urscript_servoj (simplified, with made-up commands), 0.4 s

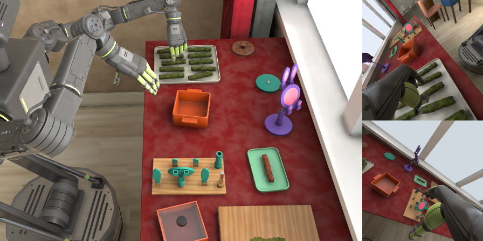R joints 124 18 -81 100 -92 98 -99, 426 3 323, 0 0 -100, 100 0 0, 96, tips 15 -12 123, 21 106 124, 4 106 125, -13 107 122, -28 104 102. L joints 50 59 -24 65 96 -100 -76, 472 454 55, 1 0 -100, -27 96 0, 14, tips 15 -26 124, 15 -67 125, 6 -44 74, -10 -40 66, -21 -39 60. Torso joints 316. Base. Camera 660 -815 1142, -8 64 -76, 99 12 0
right: servoj([2.1618, 0.3135, -1.4195, 1.7384, -1.6000, 1.7118, -1.7220])
right: rq_move(0)
right: set_thumb([0.015, -0.012, 0.123])
right: set_index([0.021, 0.106, 0.124])
right: set_middle([0.004, 0.106, 0.125])
right: set_ring([-0.013, 0.107, 0.122])
right: set_little([-0.028, 0.104, 0.102])
left: servoj([0.8647, 1.0342, -0.4165, 1.1311, 1.6788, -1.7434, -1.3308])
left: rq_move(218)
left: set_thumb([0.015, -0.026, 0.124])
left: set_index([0.015, -0.067, 0.125])
left: set_middle([0.006, -0.044, 0.074])
left: set_ring([-0.010, -0.040, 0.066])
left: set_little([-0.021, -0.039, 0.060])
set_torso([0.316])
set_base([0.000, 0.000, 0.0000])

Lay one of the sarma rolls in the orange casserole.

left: servoj([0.8261, 1.0189, -0.4192, 1.1098, 1.6715, -1.7163, -1.3816])
left: rq_move(220)
